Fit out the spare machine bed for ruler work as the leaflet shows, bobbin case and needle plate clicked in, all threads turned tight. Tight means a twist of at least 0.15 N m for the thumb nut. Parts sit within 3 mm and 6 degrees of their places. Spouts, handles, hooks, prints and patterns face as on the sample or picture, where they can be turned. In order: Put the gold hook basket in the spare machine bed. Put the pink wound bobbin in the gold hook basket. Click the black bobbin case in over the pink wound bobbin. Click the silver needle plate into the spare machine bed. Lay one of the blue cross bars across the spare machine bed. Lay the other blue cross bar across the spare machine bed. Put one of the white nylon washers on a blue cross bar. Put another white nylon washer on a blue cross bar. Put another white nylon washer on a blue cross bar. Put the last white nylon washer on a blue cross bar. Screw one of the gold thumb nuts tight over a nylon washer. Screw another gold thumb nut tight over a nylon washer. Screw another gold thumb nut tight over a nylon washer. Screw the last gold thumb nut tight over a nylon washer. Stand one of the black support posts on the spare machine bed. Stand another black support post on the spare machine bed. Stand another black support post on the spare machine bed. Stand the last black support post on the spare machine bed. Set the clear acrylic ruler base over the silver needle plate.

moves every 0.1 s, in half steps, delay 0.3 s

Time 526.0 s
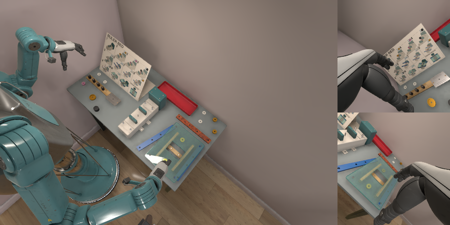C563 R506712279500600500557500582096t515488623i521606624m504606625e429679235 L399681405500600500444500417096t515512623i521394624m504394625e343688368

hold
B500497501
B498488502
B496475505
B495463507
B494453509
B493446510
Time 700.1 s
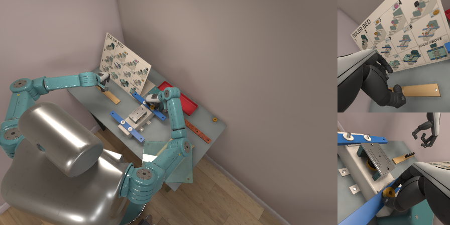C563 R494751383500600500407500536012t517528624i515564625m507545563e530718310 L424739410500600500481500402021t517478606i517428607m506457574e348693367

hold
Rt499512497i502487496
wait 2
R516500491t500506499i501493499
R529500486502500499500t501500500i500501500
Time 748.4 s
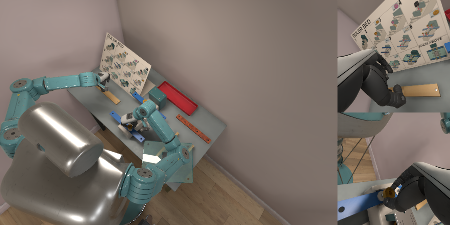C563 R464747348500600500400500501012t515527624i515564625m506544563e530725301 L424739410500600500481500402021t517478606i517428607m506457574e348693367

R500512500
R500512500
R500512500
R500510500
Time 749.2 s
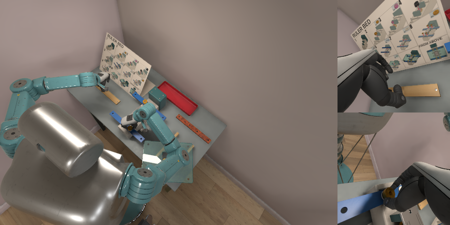C563 R464751348500600500400500502012t515527624i515564625m506544563e530726299 L424739410500600500481500402021t517478606i517428607m506457574e348693367

R500500500
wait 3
R518502497t501509498i501492498
R530502498t500503499i500497499
R529502513t500498500i500498499
R518504529t500494501i501495499
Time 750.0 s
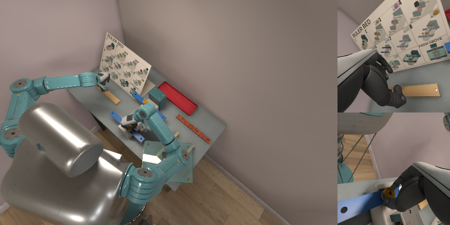C563 R464751348500600500400500502012t515527624i515564625m506544563e530726299 L424739410500600500481500402021t517478606i517428607m506457574e348693367

R496504528t500494501i501493499
R474502512t500495500i501494499
R461500491t500497500i501499500m500500501
R463500473i500501500m500499505
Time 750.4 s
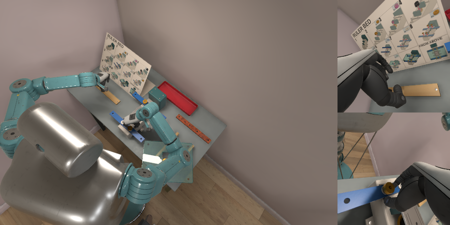C563 R467751350499600500400499502015t515529624i514574626m506544563e532725299 L424739410500600500481500402021t517478606i517428607m506457574e348693367

R476500461i500502500m500498507
R491500457m500500506
R508500464t506508500
R525500484t505511500m500500502
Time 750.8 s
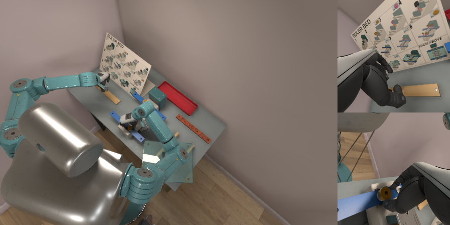C563 R461751349500600500400500502022t511518624i515568625m506544566e529727300 L425739410500600500481500402021t517478606i517428607m506457574e348693367

R538500512m500500501
R540502530t500501500m500500502
R526500538t499498500m500500502
R512500543502500499500m500500502
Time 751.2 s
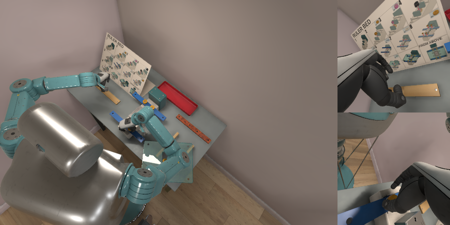C563 R463751343500600500400500502018t515523624i515570625m506544570e532727296 L424739410500600500481500402021t517478606i517428607m506457574e348693367

R492502533i501490499
R472502513i501491499
R460500490i501497500m500500501
R460500472i500500501
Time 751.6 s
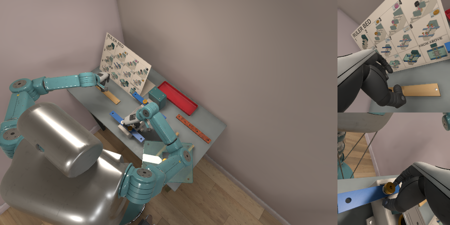C563 R467751351500600500400500502019t515524624i515574625m506543573e531725300 L424739410500600500481500402021t517478606i517428607m506457574e348693367

R476500461i500502501
R491500457
R510500466t505509500
R527500485t504511499
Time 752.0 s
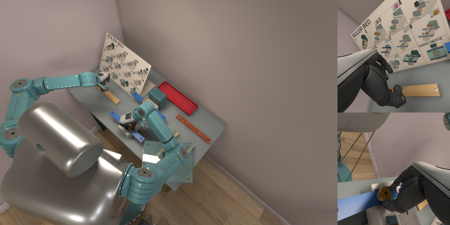C563 R461752349500600501400500502021t513520625i516569625m506543573e529726301 L424739410500600500481500402021t517478606i517428607m506457574e348693367

R540502510
R540502528t500501500
R526500538t499499500
R510500545t499498500i499495499
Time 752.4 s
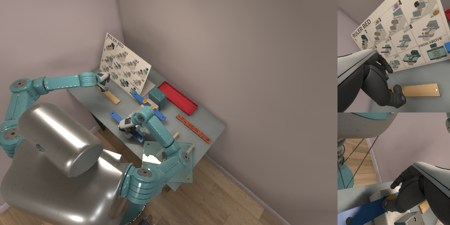C563 R463751343500600501400500502018t515523625i516570626m506543574e532727297 L424739410500600500481500402021t517478606i517428607m506457574e348693367

R492502533i500490498
R472500513i500491498
R459498488i500498499
R459500471i500501500
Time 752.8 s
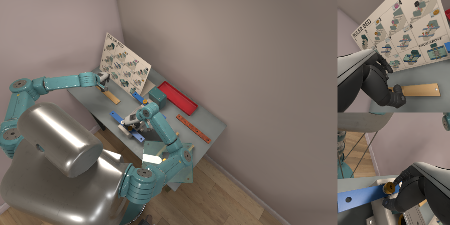C563 R467752350500600500400500502020t515524624i515576626m506543574e532725299 L424739410500600500481500402021t517478606i517428607m506457574e348693367

R476502461i500502501
R491500457
R510502466t506509500
R527502485t505511499
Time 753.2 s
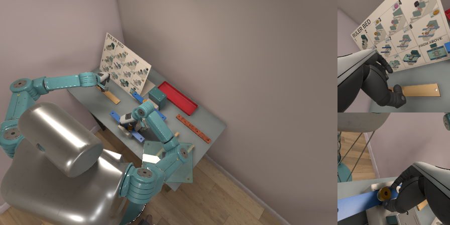C563 R461752349500600501400500502021t512520624i515569625m506543574e529726301 L424739410500600500481500402021t517478606i517428607m506457574e348693367

R540500510t502506500
R538500529t500501500
R524500539t499499500
R510500545t499498500i500495499
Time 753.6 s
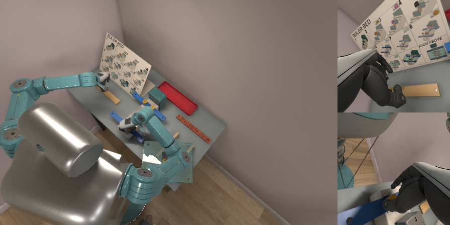C563 R463752343500600501400500502018t516523624i515571626m506543574e532727297 L424739410500600500481500402021t517478606i517428607m506457574e348693367

R491502531i500490499
R472500513i501491499
R460500490i500497500
R462500471i500501500
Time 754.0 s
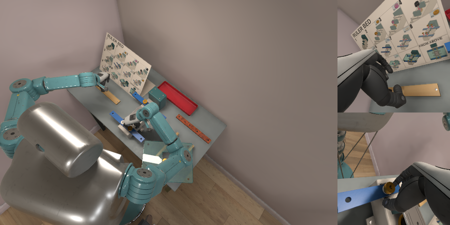C563 R467752350500600500400500502020t516524624i515576626m506543574e533725299 L424739410500600500481500402021t517478606i517428607m506457574e348693367

R476500461
R491500457e504514475
R510502466t505509499
R523502483t504511499
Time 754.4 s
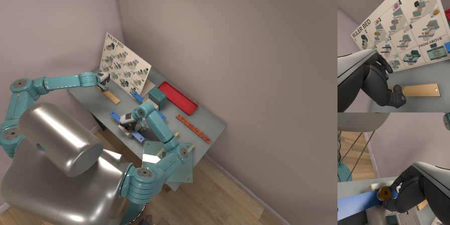C563 R461752349500600501400500502020t513520625i515569625m506543574e529726301 L424739410500600500481500402021t517478606i517428607m506457574e348693367

R522500496
Rt500501500
R502500499t499498500
hold
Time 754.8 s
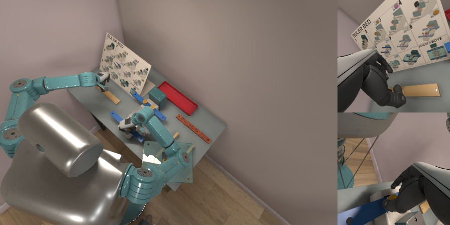C563 R463752343500600501400500502017t516524624i515570625m506543574e532727296 L424739410500600500481500402021t517478606i517428607m506457574e348693367

hold
R519500516
R532500531
R525500541
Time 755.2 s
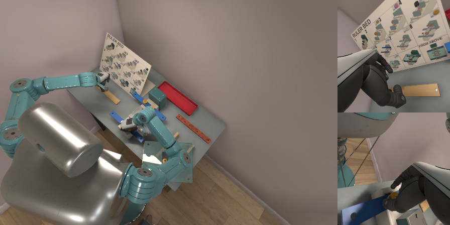C563 R464752343500600500400500502018t515524624i515570625m506543574e532727296 L424739410500600500481500402021t517478606i517428607m506457574e348693367

R512502543
R491502531499502498500i500490499
R472502513i501491499
R460500490i500496500
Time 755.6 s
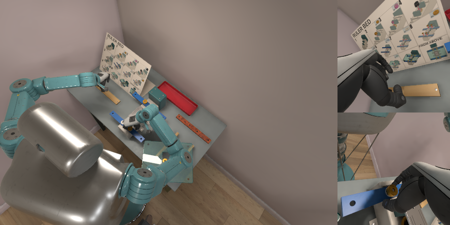C563 R467752349499600500400499501022t515523624i515578626m506543574e532725299 L424739410500600500481500402021t517478606i517428607m506457574e348693367

R460500472i500501500
R476500461
R491500457t502503500
R510500466t505508500
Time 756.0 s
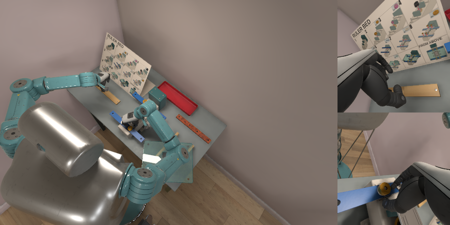C563 R463752351500600500400500502018t515523624i515568625m506543574e529726302 L424739410500600500481500402021t517478606i517428607m506457574e348693367

R527500485t504511500
R540500510t502505500
R538500529t500501500
R524500539t499498500
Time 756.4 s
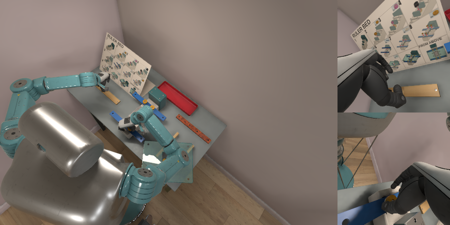C563 R462752343500600500400500502020t515522624i515570625m506543574e532727297 L424739410500600500481500402021t517478606i517428607m506457574e348693367

R510502545i500494500
R491502531i500490499
R472500513i501491499
R460500490i500497500
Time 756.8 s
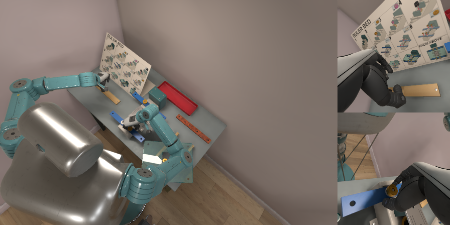C563 R467752348500600500400500502021t516525624i515578626m506543574e533725298 L424739410500600500481500402021t517478606i517428607m506457574e348693367

R462500471i500501500
R476500461
R491500457
R510500466t505508499
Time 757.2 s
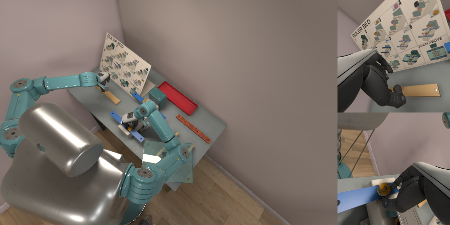C563 R463752351500600500400500502017t515523624i515568625m506543574e529725302 L424739410500600500481500402021t517478606i517428607m506457574e348693367

R525500484t504511499
R540502510t502505499
R538502529t500501500
R525500541t499499500
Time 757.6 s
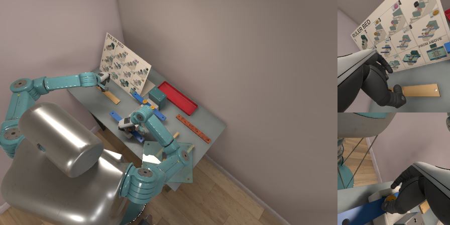C563 R462752343500600500400500502019t515522624i515570625m506543574e532727297 L424739410500600500481500402021t517478606i517428607m506457574e348693367

R510500545
R492502533t499499500i500490499
R473500514i500490499
R460500490i500497500
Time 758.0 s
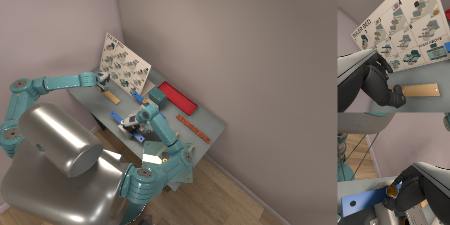C563 R467752349500600500400500502021t516525624i515578626m506543574e533725299 L424739410500600500481500402021t517478606i517428607m506457574e348693367

R462500471i500501500
R476500461
R491500457t503502500
R510500463t509506500
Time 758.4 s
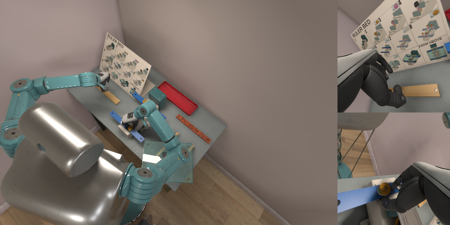C563 R463752351500600500400500502016t515524624i515568625m506543574e530725302 L424739410500600500481500402021t517478606i517428607m506457574e348693367

R525500477t513509500
R538500507t508509500
R540502530t501502500
R525500541t498499500
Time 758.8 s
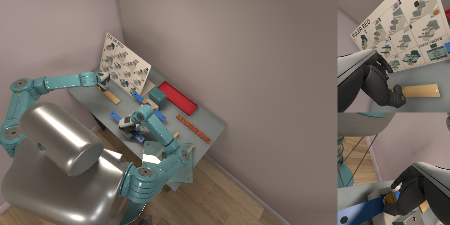C563 R461752344500600500400500502023t511518624i515570625m506543574e531727298 L425739410500600500481500402021t517478606i517428607m506457574e348693367

R510500545
R492502540i499491499
R474502519t499499500i499490499
R460498490e476514505
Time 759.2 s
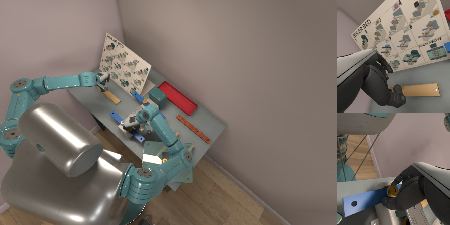C563 R467752347499600499400499501020t517525624i517578626m506543574e534725298 L424739409500600500481500402021t517478606i517428607m506457574e348693367

R460498470i500499500
R476500461i501501500
R492502462
R510502483t507508500i500501500
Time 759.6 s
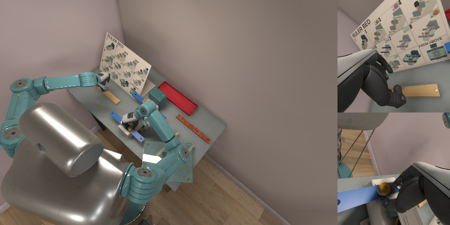C563 R463752351500600500400500502017t515524624i515569625m506543574e529725302 L425739410500600500481500402021t517478606i517428607m506457574e348693367

R523500508t510510500
R520500517t507510499
R510500510
Rt499500500
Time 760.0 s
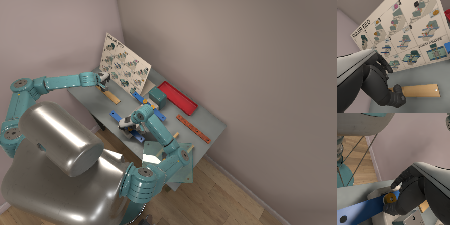C563 R461752345500600500400500502024t512518625i516570625m506543574e530727298 L425739410500600500481500402021t517478606i517428607m506457574e348693367

hold
Rt497498500
Rt498504500i500496500
Rt499504500
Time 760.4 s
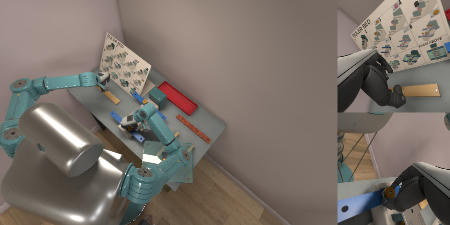C563 R464752348500600500400500502015t518526624i515570625m506543574e531726299 L424739410500600500481500402021t517478606i517428607m506457574e348693367

Ri500496500
Rt500504499i500496499
R500502500t501516495i502484495m500500498
Rt502528490i504474490m500500497
Rt503531488i505471488m500500497
R499500498500502500500t503527490i505474490m500500497
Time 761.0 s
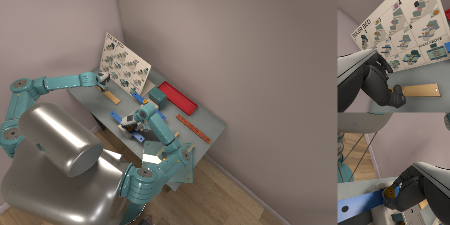C563 R464752348500600500400500502013t515527624i515567625m507543574e531726299 L424739410500600500481500402021t517478606i517428607m506457574e348693367

R500500497500512500500t504528489i505473489m500500497
R499500496500524500500t504530488i504471488m500500497
R498500494500530500500t505529488m500500497
R499500496500532500500t508529488m500500497
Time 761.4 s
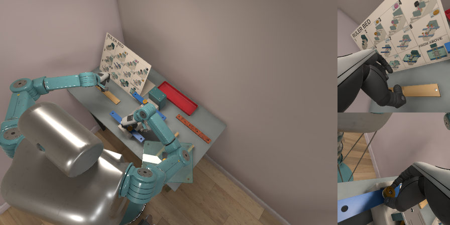C563 R464752348500600500400500504010t514529624i519566625m507543570e531726299 L424739410500600500481500402021t517478606i517428607m506457574e348693367

R501500502500532500500t509527490i503475490m500500497
R501500502500532500500t511528489i504474489m500500497
R501498502500532500500t511530488i505473489m500501498
R500500500500530500500
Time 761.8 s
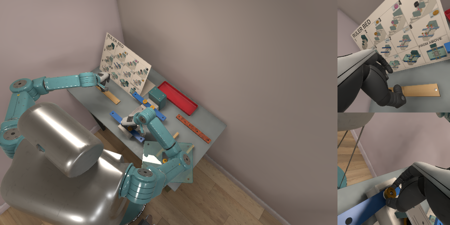C563 R464753347500600500403500525009t510529623i515564624m507543566e532728294 L424739410500600500481500402021t517478606i517428607m506457574e348693367

R499500498500524500500t511529489i500472488m500501499
R500498500500516500500
R500500500500512500500t513530488m500501499
R499500498500510500500
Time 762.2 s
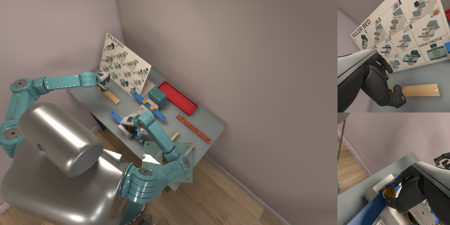C563 R464753347500600500411500546009t510530623i517565625m507544564e532730291 L424739410500600500481500402021t517478606i517428607m506457574e348693367

R499500498500510500500
R499500498500512500500t514529488
R499500498500520500500
R499500498500526500500t515530488
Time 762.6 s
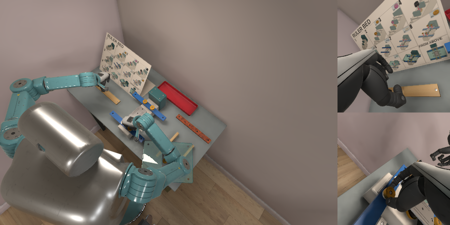C563 R464752348500600500416500554009t510530623i520564625m507545563e532731289 L424739410500600500481500402021t517478606i517428607m506457574e348693367

R499500498500524500500
R499500498500516500500t516530487
R500500500500512500500
R500500500500512500500t517530487
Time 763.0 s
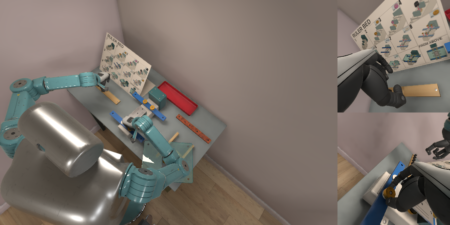C563 R464753348499600500425500566009t510530623i520564625m507545563e530733287 L424739410500600500481500402021t517478606i517428607m506457574e348693367

R499500498500512500500
R499500498500512500500t517530487
R500500500500498500500
hold
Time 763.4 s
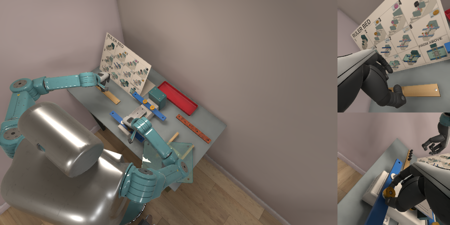C563 R464753348499600500430499572009t512530623i520564625m507545563e529734286 L424739410500600500481500402021t517478606i517428607m506457574e348693367

hold
Rt515531486i500472487
hold
Rt512522492i500477491
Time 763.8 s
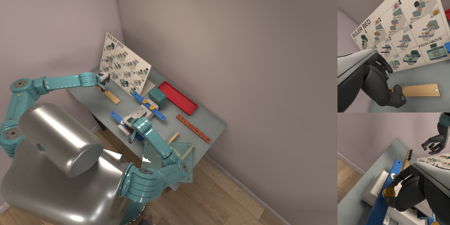C563 R464752348499600500429499571010t515529624i520564625m507545563e529734286 L425739410500600500481500402021t517478606i517428607m506457574e348693367

Rt502507498i501494498
Rt498500500i502500500
Rt498499500i501501500
Rt499499500i501502500
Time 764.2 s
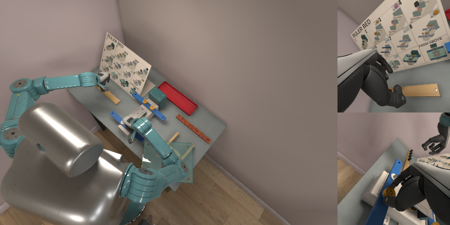C563 R464752348499600500429499571011t518529624i519564625m507545563e529734286 L424739410500600500481500402021t517478606i517428607m506457574e348693367

Rt500498499i501502500
Rt500497499i501504500
hold
R500496500t500496500i498502500m500499504
R500484500t500497501i496501500m500499506
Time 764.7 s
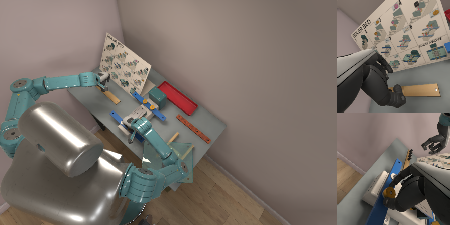C563 R464752347499600500430499571015t515526624i521567625m507545563e529734286 L424739410500600500481500402021t517478606i517428607m506457574e348693367

R506472501
R522472499i496501500m500500506
R543480498m500500505
R568490492m500499505
